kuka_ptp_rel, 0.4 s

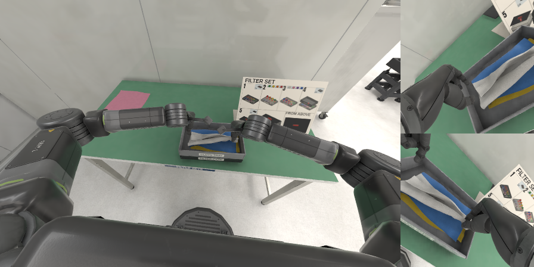R joints 60 40 -76 116 34 -79 67, 450 -108 120, -1 -1 -100, 99 13 -1, 0, tips 15 42 126, 16 56 127, 6 45 63, -10 43 56, -22 42 51. L joints 71 37 -86 113 37 -79 77, 470 96 135, 0 0 -100, -100 5 0, 17, tips 15 -24 124, 15 -70 125, 6 -43 74, -10 -40 66, -21 -39 60. Torso joints 368. Base. Head 6 52. Camera 69 8 633, 61 6 -79, 10 -99 0

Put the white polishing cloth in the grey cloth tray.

R: PTP_REL {A1 0.37, A2 -0.19, A3 0.23, A4 0.06, A5 0.42, A6 -0.44, A7 -0.09}
R: GRIP(0.2)
L: PTP_REL {A1 -0.08, A2 -0.03, A3 0.06, A4 0.04, A5 0.51, A6 -0.14, A7 -0.05}
L: GRIP(16.4)
L: SET_thumb({thumb_x 0.2, thumb_y -1.7, thumb_z -0.1})
